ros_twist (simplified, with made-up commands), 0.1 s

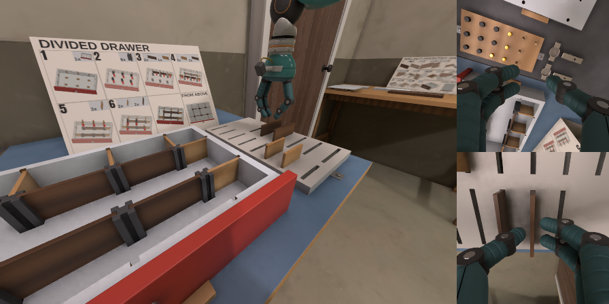R 508 -383 64, 0 0 -100, 98 21 0, 16, tips 0 -17 145, 12 16 146, -12 16 147. L 393 366 234, 0 -1 -100, 91 41 0, 31, tips 0 25 145, 12 -23 147, -12 -23 147. Base. Head -30 30. Camera 186 -46 189, 75 -44 -50, -50 -86 0

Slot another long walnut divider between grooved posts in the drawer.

right_twist: {linear: {x: 0.000, y: 0.001, z: -0.004}, angular: {x: 0.02, y: -0.01, z: -0.09}}
right_gripper: {position: 0.016}
right_thumb: {thumb_x: 0.000, thumb_y: 0.000, thumb_z: 0.000}
right_index: {index_x: 0.000, index_y: 0.000, index_z: 0.000}
right_middle: {middle_x: 0.000, middle_y: 0.000, middle_z: 0.000}
left_twist: {linear: {x: 0.000, y: 0.000, z: 0.000}, angular: {x: 0.00, y: 0.00, z: 0.00}}
left_gripper: {position: 0.031}
left_thumb: {thumb_x: 0.000, thumb_y: 0.000, thumb_z: 0.000}
left_index: {index_x: 0.000, index_y: 0.000, index_z: 0.000}
left_middle: {middle_x: 0.000, middle_y: 0.000, middle_z: 0.000}
cmd_vel: {linear: {x: 0.000, y: 0.000}, angular: {z: 0.00}}
head: {pan: 0.00, tilt: 0.00}
